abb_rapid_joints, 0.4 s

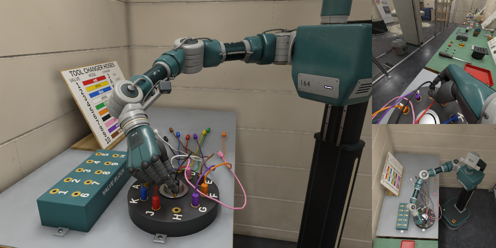R joints 88 17 -107 54 -31 58 146, 601 67 109, -49 28 -82, 51 86 0, 1, tips 16 37 124, 15 61 127, 7 45 62, -11 43 56, -22 42 51. Torso joints 728. Base. Camera 808 504 404, -45 -83 -32, -88 47 1
MoveAbsJ [87.5,17.4,-106.9,54.4,-31.0,57.6,146.5], vmax, fine, tool0;
g_MoveTo 1.3;
Set_thumb [15.8,36.7,124.3];
Set_index [15.3,60.6,126.5];
Set_middle [6.8,45.3,62.3];
Set_ring [-10.5,43.2,55.7];
Set_little [-22.1,41.5,51.0];
Set_torso [727.6];
Set_base [0.0,0.0,0.0];

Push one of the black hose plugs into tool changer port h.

MoveAbsJ [85.0,16.8,-106.6,52.8,-30.9,56.5,145.0], vmax, fine, tool0;
g_MoveTo 0.0;
Set_thumb [15.9,49.4,120.4];
Set_index [18.3,42.8,120.6];
Set_middle [6.7,44.8,62.8];
Set_ring [-10.7,43.0,55.6];
Set_little [-21.5,41.1,51.3];
Set_base [-0.1,0.0,0.0];
